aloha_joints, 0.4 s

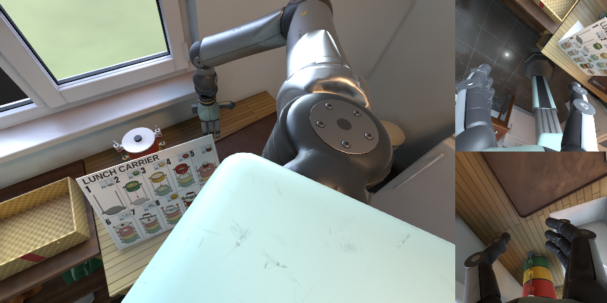R joints 97 75 -125 91 -62 1 -23, 438 -531 950, -1 0 -100, -64 77 0, 59, tips 0 -45 145, 23 32 147, 0 31 147, -23 32 147. L joints 149 32 -124 115 -72 44 -105, 452 176 1317, 0 0 -100, 0 -100 0, 126, tips 0 76 145, 23 -74 147, 0 -74 147, -23 -74 147. Torso joints 881. Base. Head -60 54. Camera 91 -65 1598, 29 -51 -81, -87 -50 0
[2.593, 0.562, -2.168, 2.005, -1.249, 0.761, -1.834, 1.00, 0.000, 0.076, 0.145, 0.023, -0.074, 0.147, 0.000, -0.074, 0.147, -0.023, -0.074, 0.147, 1.699, 1.301, -2.183, 1.593, -1.087, 0.019, -0.408, 0.47, 0.000, -0.045, 0.145, 0.023, 0.032, 0.147, 0.000, 0.031, 0.147, -0.023, 0.032, 0.147, 0.881, 0.000, 0.000, 0.000, -1.046, 0.944]

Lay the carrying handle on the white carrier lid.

[2.593, 0.562, -2.169, 2.004, -1.249, 0.760, -1.836, 1.00, 0.000, 0.076, 0.145, 0.023, -0.074, 0.147, 0.000, -0.074, 0.147, -0.023, -0.074, 0.147, 1.671, 1.554, -2.190, 1.732, -1.069, -0.084, -0.666, 0.31, 0.000, -0.030, 0.145, 0.023, 0.026, 0.147, 0.000, 0.026, 0.147, -0.023, 0.026, 0.147, 0.881, 0.000, 0.000, 0.000, -1.046, 0.944]
